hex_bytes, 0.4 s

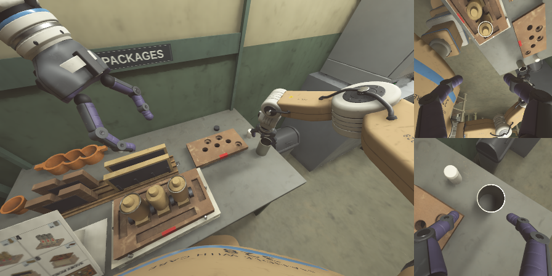R 294 543 489, 24 91 34, 82 0 -58, 81, tips 0 -49 146, 0 48 147. L -135 187 197, 42 91 -4, 11 -1 99, 69, tips 0 43 146, 0 -43 147. Base. Camera 688, 0 74 68, 100 0 0

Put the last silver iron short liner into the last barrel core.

7F77F87ED8008008005AA8008008008008008008117EE7F580080080072880080080080080080088F62F804
